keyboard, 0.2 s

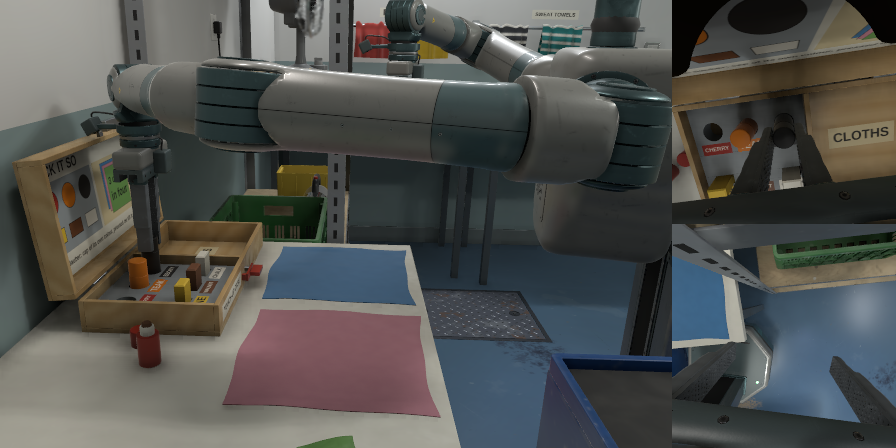R 146 208 1284, 0 100 0, 28 0 96, 128. L -317 335 927, 0 100 0, 3 0 100, 28. Base. Camera 426, 0 31 95, 100 -1 0

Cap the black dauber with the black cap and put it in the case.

L> f5 w1 x8
